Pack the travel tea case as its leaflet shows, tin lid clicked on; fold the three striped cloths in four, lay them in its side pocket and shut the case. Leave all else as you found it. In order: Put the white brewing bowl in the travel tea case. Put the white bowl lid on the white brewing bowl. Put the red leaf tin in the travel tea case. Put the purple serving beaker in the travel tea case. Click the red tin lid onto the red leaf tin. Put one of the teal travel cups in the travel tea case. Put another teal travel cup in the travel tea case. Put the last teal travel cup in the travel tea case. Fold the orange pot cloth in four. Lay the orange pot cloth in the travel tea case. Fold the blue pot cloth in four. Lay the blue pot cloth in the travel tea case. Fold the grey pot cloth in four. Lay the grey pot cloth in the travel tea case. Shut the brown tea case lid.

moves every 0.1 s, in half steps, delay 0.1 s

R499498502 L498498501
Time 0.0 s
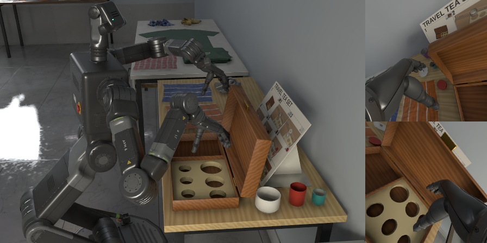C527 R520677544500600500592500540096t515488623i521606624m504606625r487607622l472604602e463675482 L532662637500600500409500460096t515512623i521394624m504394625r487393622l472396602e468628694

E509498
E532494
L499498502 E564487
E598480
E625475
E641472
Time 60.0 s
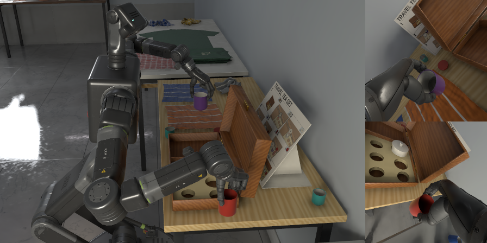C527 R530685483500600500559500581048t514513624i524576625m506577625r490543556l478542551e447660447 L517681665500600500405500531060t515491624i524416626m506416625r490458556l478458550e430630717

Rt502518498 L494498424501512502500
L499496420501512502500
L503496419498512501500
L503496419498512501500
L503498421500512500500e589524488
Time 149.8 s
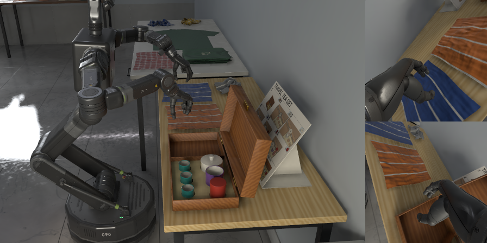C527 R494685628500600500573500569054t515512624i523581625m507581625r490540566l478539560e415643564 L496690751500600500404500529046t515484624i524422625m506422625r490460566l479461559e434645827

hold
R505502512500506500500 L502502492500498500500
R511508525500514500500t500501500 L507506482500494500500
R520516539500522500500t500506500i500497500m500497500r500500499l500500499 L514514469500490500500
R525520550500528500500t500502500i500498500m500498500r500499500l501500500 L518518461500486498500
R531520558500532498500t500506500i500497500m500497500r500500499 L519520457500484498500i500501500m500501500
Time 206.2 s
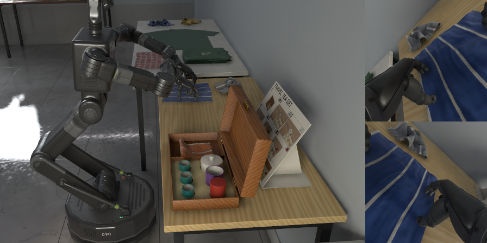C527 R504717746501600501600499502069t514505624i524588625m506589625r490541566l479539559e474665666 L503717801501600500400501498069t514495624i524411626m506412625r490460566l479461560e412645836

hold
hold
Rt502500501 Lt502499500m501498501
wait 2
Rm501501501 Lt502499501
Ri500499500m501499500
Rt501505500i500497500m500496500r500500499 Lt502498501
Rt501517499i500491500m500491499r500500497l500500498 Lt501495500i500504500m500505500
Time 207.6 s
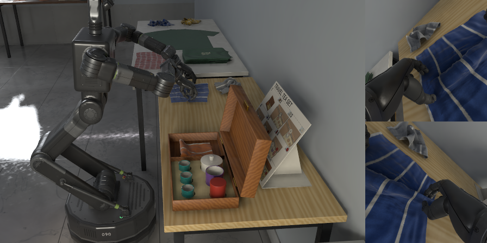C527 R504717746500600501600499502000t518550615i523562623m505561620r490540561l479540556e474666666 L503717801501600500400501499061t514493624i524417626m507417625r490460566l479461560e412645835

R496506498t501510497i498485496m500488498l500500498 L496506500t501496500i500505500m500505500
R496508498t501513495i498484495m500488496r500501497l500500498 Lt501496500i500505500m500505500
Rt501515493i498483494m500487495l500500498 L498508500t501495500i500505500m500505500
Rt501516492i498481493m500486494r500501498l500501498 L498508500t501495500i500505500m500505500
Rt501517491i497480493m499485494r500501498 Lt500495500i500505500m500505500
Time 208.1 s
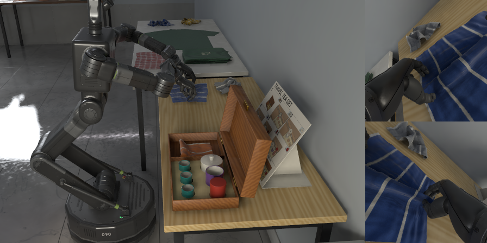C527 R504717746501600501600499502000t519550617i524560624m507557622r490541558l479540552e474666665 L503717801501600500400501499052t515490624i524423626m507423625r490460566l479461560e412645835

Rt501518490m498484493l500501499 Lt500495500i500505500m500504500
Rt501519490i495480492r499501499l500501499 Lt500495500i500506500m500504500
R498510498t501520489i495479492m498484492r499501499 Lt501495500i500506500m500504500
R498508498t501521489 L498510500t501495500i500506500m500504500
Ri498478491 Lt500494500i500506500m500504500
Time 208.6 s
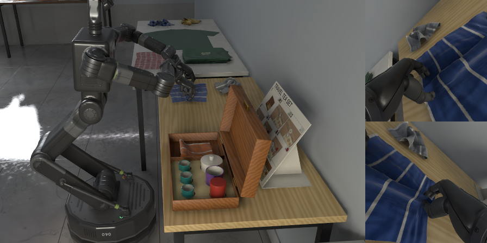C527 R504717747501600501600499502000t517548618i520560625m504553623r490543556l478542551e474666666 L503717801501600500400501498041t515486624i524429626m507429625r490460566l479461560e412645835

R498510494t503522488i499477490 L498508500i500506500m500504500
Rt503523487m502486492 Lt500494500i500506500m500504500
R498508498i491483492m502486492 Lt500494500i500507500m500504501
R498508498498500502500i490483493m501485492 L496508500t500494500i500507499m500504500
Rt501523487i491481492m498484491 Lt500494500i500507499m500505500
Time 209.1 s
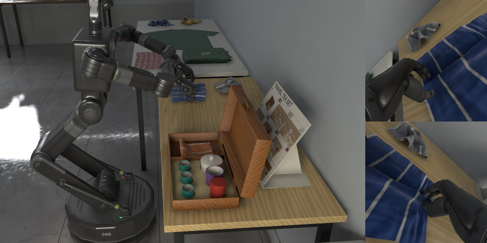C527 R504717747501600501600499502000t519550618i525558625m507553623r490543556l478542551e474666666 L503717801501600499400501499027t515479625i524438626m507435625r490460566l479461560e412645835

Ri495478490 Lt500494500i500507500m500505500
Rt502524486i496476489 Lt500494500m500505500
Lt500494500i499506500m500505500
Rm498484491 Lt500493500i499507499m499505500
R500510498t501525486 Lt500494500i500507499m500505500
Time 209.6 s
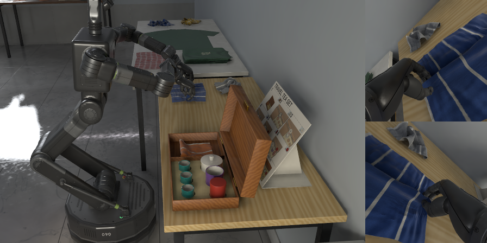C527 R504717746501600500600499502000t520549619i526558626m507552624r490543556l478542551e474665666 L503717801501600500400501498013t514473625i524446626m507443625r490460566l479461560e412645835

R500508498i493477490 Lt501493500i500506499m500505500
Rm498484490 Lt501492499i500505499m500505500
Rt500525485i493476489 Lt500491499m500505500
Rm498483490 Lt500496499m500506500
Ri494475489 Lt501489497i498503499m499504498
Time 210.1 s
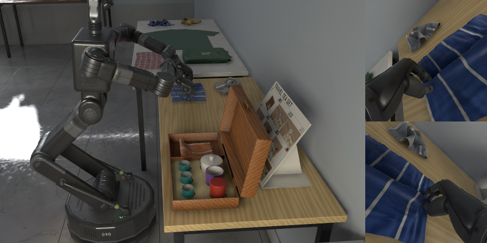C527 R504717747501600501600499502000t519550619i524559626m505551624r490543556l478542551e474665666 L503717801500600500400500498004t515470625i525451625m507449626r490460566l479461560e412645835

Lt503472490i496511495m498511493r500499498l500500498
Lt505459481i494517492m498516489r500500497
Lt506455477i493520490m499518488l500500497
Lt507457477r500500497
L500508504r500500497l501500498
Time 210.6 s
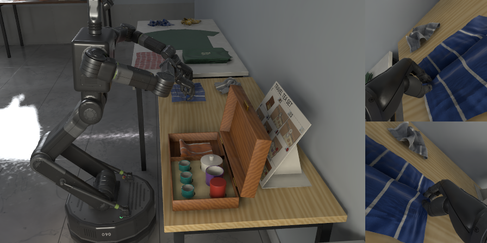C527 R504716747501600501600499502000t519550620i524559627m505550624r490543556l478542551e474665666 L503716800501600499400501499000t514467625i523453624m505452624r490460563l479460557e412645835

R500510494 Lt507456477i493519490m498518489r500500497l501499498
Lr500500497l501499498
Lm498519488l500500498
L498508502t507455476r500499497l500500498
Lm497519488l500500498
Ll500499498
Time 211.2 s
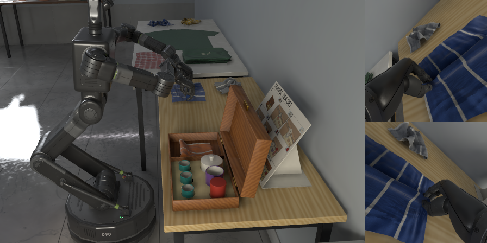C527 R504717747501600501600499502000t519550620i524559627m505550624r490543556l478542551e474665666 L503716800500600499400500498000t514467625i524454624m506452625r491459558l479460553e412645835

Rt502526484 Lr499499498
Ll500499499
Lr499499499l500499499
Lr500498499
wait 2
R500504494 L498502502
R500498494 L498496502
R500488494i495474488 L500488502
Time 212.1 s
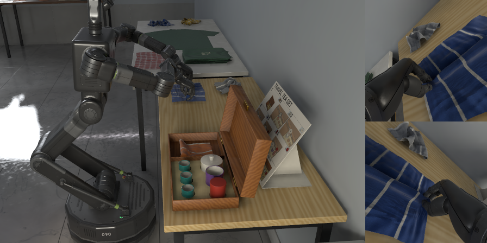C527 R504716747501600500600499502000t519550620i524559627m505551624r490543556l478542551e474665666 L503716801500600500400500498000t514466625i524453625m506452625r490457556l478458551e412644836

R500478496 L498478500m497520487
R498472496 L498470500
R498470498 L498468498
R498470496 L498470498
R500472498 L498472500
